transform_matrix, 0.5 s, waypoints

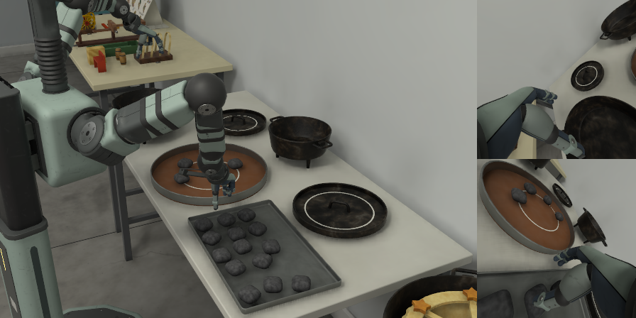R 404 -239 810, 0 0 -100, 88 47 0, 68, tips 13 -1 104, 20 80 106, 6 79 105, -8 34 55. L 564 397 1068, 1 0 -100, -100 -1 -1, 81, tips 13 11 103, 20 -89 104, 5 -89 105, -9 -34 56. Base. Camera -445 -1361 1675, 56 69 -46, 78 -63 0
right matrix: -0.472 0.881 0.003 0.404 0.881 0.472 0.004 -0.239 0.003 0.005 -1.000 0.810; gripper: 0.068; thumb: 0.013 -0.001 0.104; index: 0.020 0.080 0.106; middle: 0.006 0.079 0.105; ring: -0.008 0.034 0.055
left matrix: 0.008 -1.000 0.006 0.564 -1.000 -0.008 -0.004 0.397 0.004 -0.006 -1.000 1.068; gripper: 0.081; thumb: 0.013 0.011 0.103; index: 0.020 -0.089 0.104; middle: 0.005 -0.089 0.105; ring: -0.009 -0.034 0.056
base: 0.000 0.000 0.000

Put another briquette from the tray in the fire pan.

right matrix: 0.102 0.995 -0.001 0.386 0.995 -0.102 0.002 -0.408 0.002 -0.001 -1.000 0.806; middle: 0.006 0.080 0.105
left matrix: 0.008 -1.000 0.006 0.564 -1.000 -0.008 -0.005 0.396 0.005 -0.006 -1.000 1.069; thumb: 0.013 0.010 0.103
